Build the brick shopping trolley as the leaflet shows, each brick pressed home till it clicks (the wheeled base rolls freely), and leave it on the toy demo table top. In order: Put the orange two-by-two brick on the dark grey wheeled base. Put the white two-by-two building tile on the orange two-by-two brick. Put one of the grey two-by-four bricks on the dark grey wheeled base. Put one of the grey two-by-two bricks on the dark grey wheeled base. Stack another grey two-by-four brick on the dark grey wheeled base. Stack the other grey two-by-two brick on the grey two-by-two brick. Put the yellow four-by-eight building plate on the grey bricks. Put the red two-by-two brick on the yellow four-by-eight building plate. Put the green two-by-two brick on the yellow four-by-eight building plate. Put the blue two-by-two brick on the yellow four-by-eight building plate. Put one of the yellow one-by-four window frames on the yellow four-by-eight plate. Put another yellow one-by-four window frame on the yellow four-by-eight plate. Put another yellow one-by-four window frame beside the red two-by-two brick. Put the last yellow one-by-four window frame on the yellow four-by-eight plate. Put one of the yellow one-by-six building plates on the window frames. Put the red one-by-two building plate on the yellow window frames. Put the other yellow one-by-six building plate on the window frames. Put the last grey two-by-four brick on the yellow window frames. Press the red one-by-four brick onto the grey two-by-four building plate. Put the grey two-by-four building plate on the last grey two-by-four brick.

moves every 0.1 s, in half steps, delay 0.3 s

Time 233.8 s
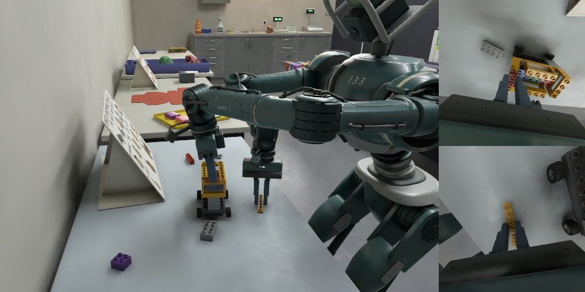C521 R526634475497598483401500513015e512564557 L493606457517599502495498600014e540548407

hold
R500500500 L500498500
R500488500 L500486500
R497472499500504500500 L502474496e505480497
R494448499500518500500e497464499 L511470485501500502500
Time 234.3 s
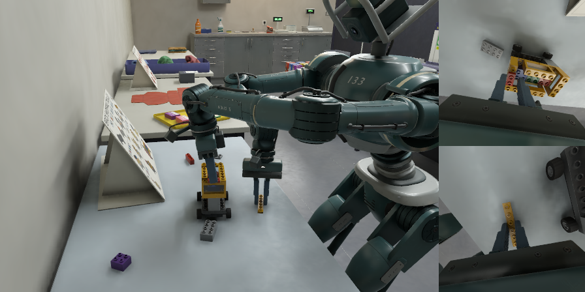C521 R526634475498598483401500513015e512564557 L493606457517599502495499600024e540548407

R492432498502536499500e498458497 L524478471499500503500
R489428498502560499500 L538496452499500506500
R486432497500578500500 L549516437498500508500
R482436498501584502500 L556530426498500511500
R479438497503586501500 L559534423498500511500
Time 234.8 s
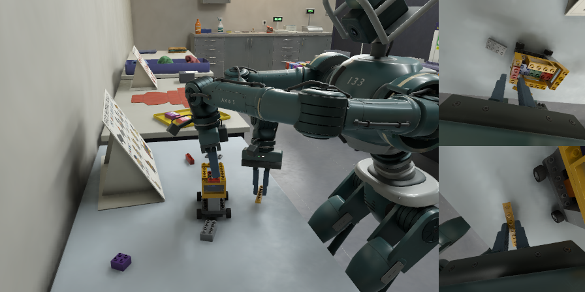C521 R525624475496598483404500527015e512558557 L496601454516599502495499600024e543544403

R476442497500588500500 L561534422498500511500
R473444496500588500500 L559532423498500511500
R468444495500588500500 L557528427500500510500
R465446495500586500500 L549522437500500507500
R459450494500588500500 L538516452
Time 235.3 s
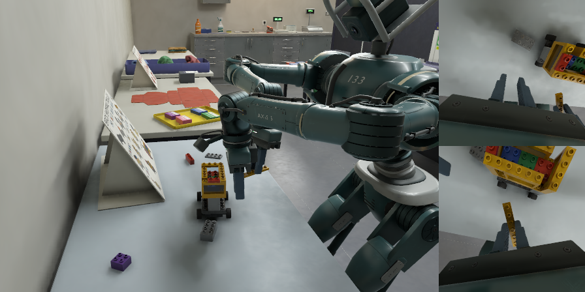C521 R520607475485599491450500586015e512548553 L511607435506600501495500600024e560547381

R457456493501586502500e509468467 L524508471498500501500
R450464491501586502500e509472467 L510504486e515496494
R446474488500586500500e508484466
R443490488500588500500
R442504486501586502500 L501500502
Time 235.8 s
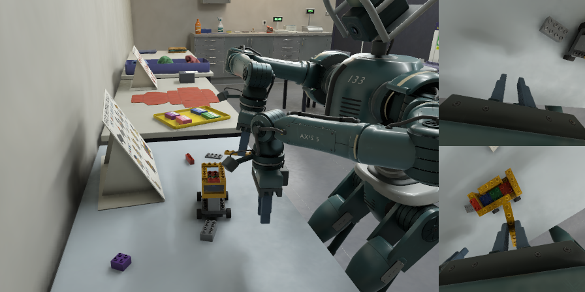C521 R510592473484599505529500596015e513540545 L523613420500600500495500600024e578551369

R442514486501586502500
R444524485500584500500 L500500500
R447536486498572501500
R449542486499554503500
R466540492501530502500
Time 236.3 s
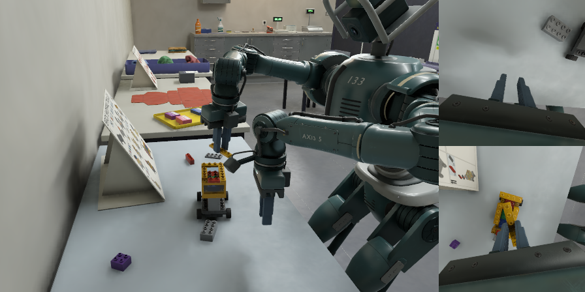C521 R495590470493598516589499545015e515539534 L523613420500600500495500600024e578550369

R484530494500512500500
R494518499498502501500
hold
R500500500
hold
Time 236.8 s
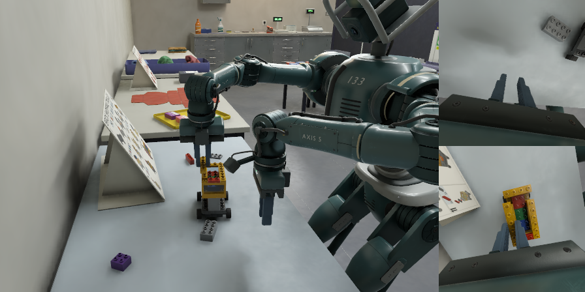C521 R485600467500598518600499504015e517546526 L523613420500600500495500600024e578550369

hold
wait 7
R505504497
R507510493
R507514493500498500500
R502514496
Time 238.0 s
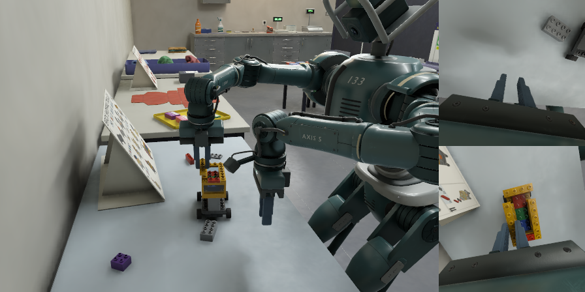C521 R485600467499599517600500504015e516546526 L523613420500600500495500600024e578550369

R501514497
R500512500
R500508500
R501504502
R501512502
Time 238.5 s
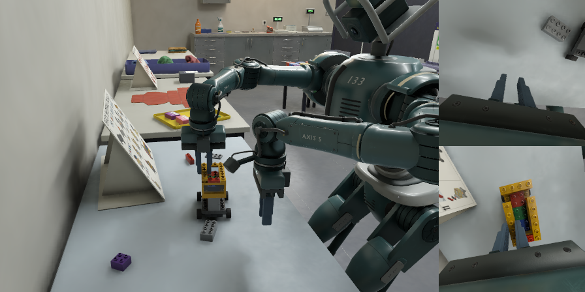C521 R486604466499599517600500505015e516547525 L523613420500600500495500600024e578550369

R500520500
R501526502497500499500
R501532502494500499500
R501528502499500498500
R500530500503500498500
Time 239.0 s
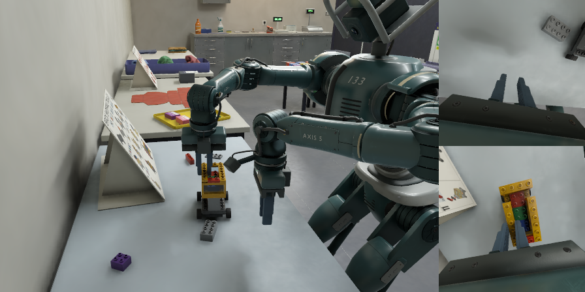C521 R486605466498599517600501505015e516548525 L523612420499600500495500600024e578550369

R500530500501500497500
R499530503499500496500
hold
R501530502
hold
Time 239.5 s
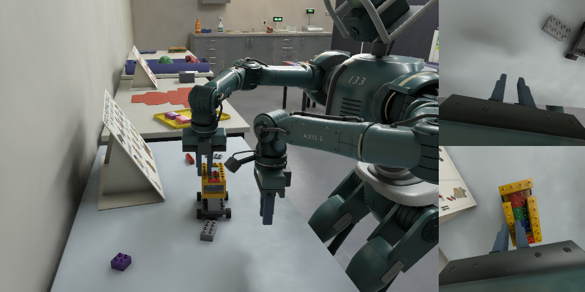C521 R486605466497599517600502505015e516548525 L523612420499600500495500600024e578550369

hold
hold
hold
R501522502499500498500
R500514500
R502506499500500500500
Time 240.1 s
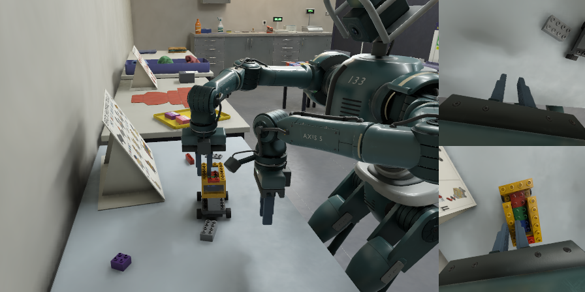C521 R486605466498599517600501505015e516548525 L523612420499600500495500600024e578550369

R500502500500500500510
hold
R500500500
hold
R500496500
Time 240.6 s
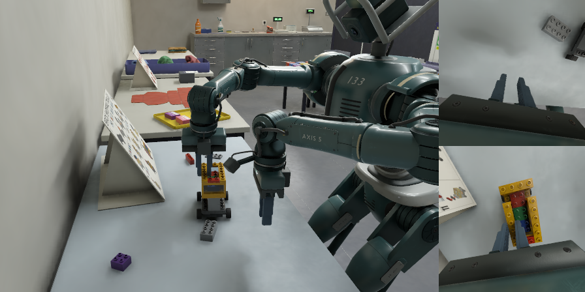C521 R486605466498599517600501505015e516548526 L523613420500600500495500600024e578550369

R500486500
R499474503 L500498500
R499460516 L495486503500498500500
R498456533 L484474509501490497530
R495470559497500499500 L463472523503466491500
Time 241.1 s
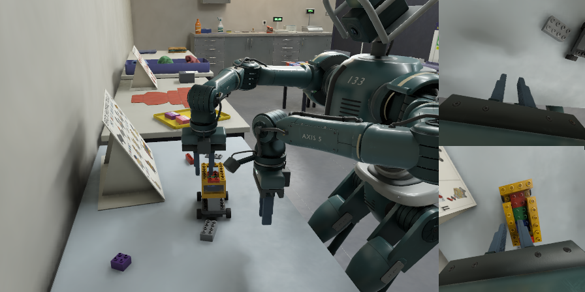C521 R486604466498599517600501505025e516548526 L523612420500600500495500600024e578550369

R490490582 L439478539504438485500
R488508596494500499500 L425492549508420480500e416490558
R490518599494500499500 L418504554513410479500
R491524601494500499500 L418524554516406481500
R490526599494500499500 L424546552520406484500
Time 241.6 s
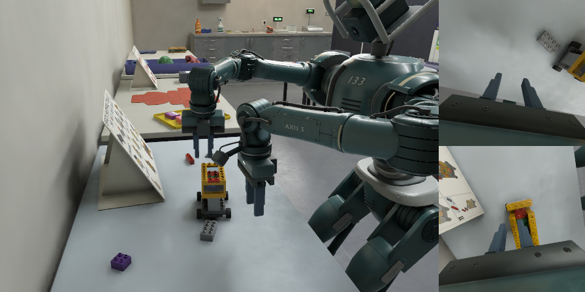C521 R485596478498599516600501505025e513543539 L515607424506600502470499595048e569548374

R490528599493500497500 L437564543521412488500
R492528598493500497500 L451570531519426492500e486538512
R490526599494500499500e526510591 L471562518512454497500e496530505
R490526599494500499500 L487544506506480501500
R490524599494500499500 L498524501
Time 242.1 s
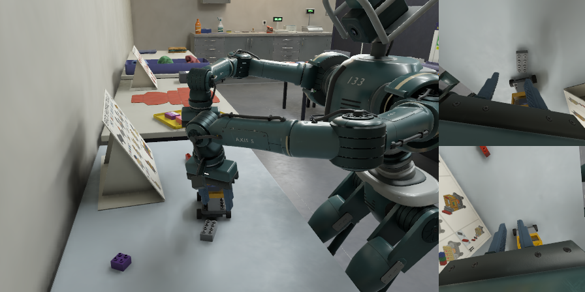C521 R482602505499600509600501505025e514547568 L495615438512596526409500541054e553554387

R490522599494500499500
R490518599494502499500
R490516599494502499500 L499500498
R492514591496500501500
R491512579
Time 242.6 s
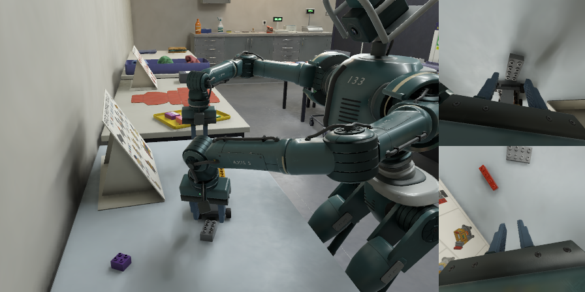C521 R479609532500600504600500505025e522550591 L491625440507594534402500520054e553559388

R494508558
R496504537
R499502516
hold
R500500500
